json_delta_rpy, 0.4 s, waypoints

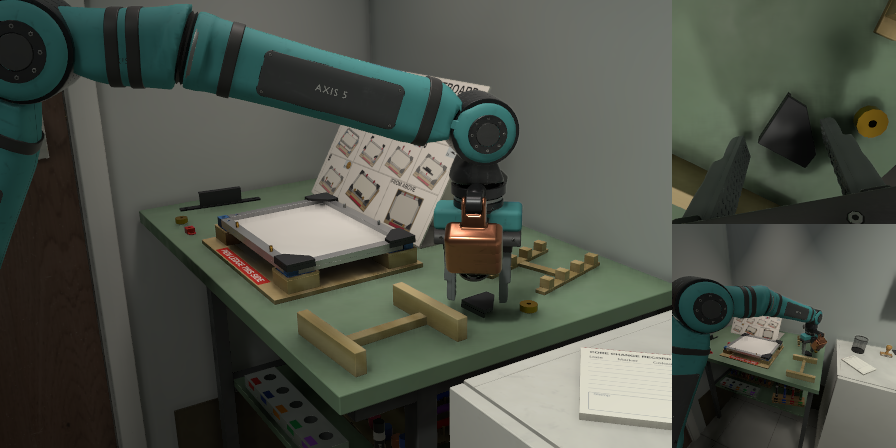R 749 -390 825, 0 0 -100, 68 -73 0, 57. Base. Camera 58 -1116 1258, 52 80 -32, 83 -56 -5

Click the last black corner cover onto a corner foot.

{"arm": {"position": {"x": 0.4, "y": -0.3, "z": -10.3}}, "base": {"forward": -0.1, "left": 0.1, "turn_left": 0.0}}
